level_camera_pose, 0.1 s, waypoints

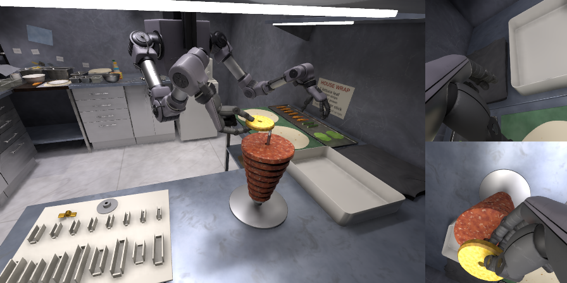R 107 240 527, 98 17 6, -17 98 -3, 8, tips 15 34 124, 21 58 125, 5 57 125, -12 42 56, -28 39 51. L 525 383 970, 0 100 0, -63 0 78, 96, tips 15 12 123, 26 -105 124, 5 -106 125, -16 -106 122, -40 -102 103. Base. Camera 590, 0 50 87, 100 -1 0
R527560382598517506483598497008t500500500i500500500m500500500r500500500l500500500 L631596492500600500437500578096t500500500i500500500m500500500r500500500l500500500 B500500500

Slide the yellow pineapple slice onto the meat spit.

R536560384599515507485599499000t502517494i499492497m500492496r500499501l500500501
